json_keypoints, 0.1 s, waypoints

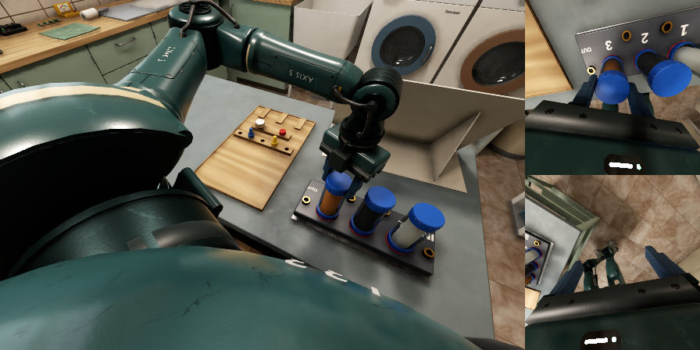R 327 -336 295, 1 -1 -100, -38 -92 1, 110. L 398 179 143, 0 0 -100, -5 -100 0, 54. Base. Head 50 49. Camera 80 59 518, 42 50 -76, 76 -65 0
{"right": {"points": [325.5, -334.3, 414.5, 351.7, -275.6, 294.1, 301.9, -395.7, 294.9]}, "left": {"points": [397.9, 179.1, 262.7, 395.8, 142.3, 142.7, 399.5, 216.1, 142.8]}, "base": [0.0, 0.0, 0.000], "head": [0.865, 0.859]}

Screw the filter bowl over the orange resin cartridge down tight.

{"right": {"points": [325.9, -334.2, 414.1, 352.1, -275.6, 293.7, 302.3, -395.6, 294.5]}, "left": {"points": [397.8, 178.4, 262.2, 391.3, 145.4, 142.0, 403.9, 213.2, 142.5]}, "base": [0.4, -0.2, 0.000], "head": [0.863, 0.859]}
